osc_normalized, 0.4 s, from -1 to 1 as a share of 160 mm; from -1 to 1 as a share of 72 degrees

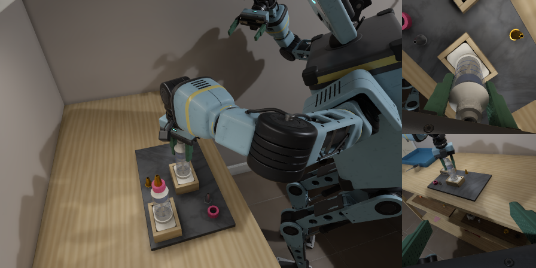R 472 -158 328, 19 88 -44, 97 -22 -1, 110. L 488 389 136, 1 0 -100, 98 -20 1, 43. Camera 211 879 662, 31 -71 -63, -92 -39 -1

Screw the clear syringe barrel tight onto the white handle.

[0.000, 0.001, 0.000, 0.000, 0.000, 0.000, -1.00, 0.004, 0.000, -0.002, 0.004, 0.004, -0.677, 0.44]
